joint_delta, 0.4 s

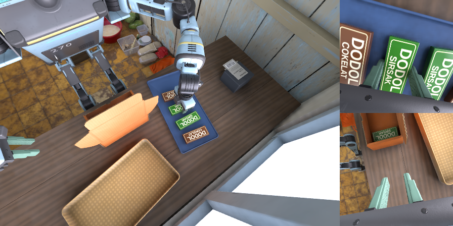R joints 145 54 -92 90 -60 91 -50, 543 -266 237, -1 37 -93, 100 1 0, 30. L joints 131 39 -109 78 98 -77 117, 617 279 17, 0 0 -100, 98 -17 0, 47. Torso joints 275. Base. Camera 852 -18 764, -29 28 -91, 58 81 7

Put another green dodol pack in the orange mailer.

R500501500501500500500500 L520505513507507473484498 B500500500
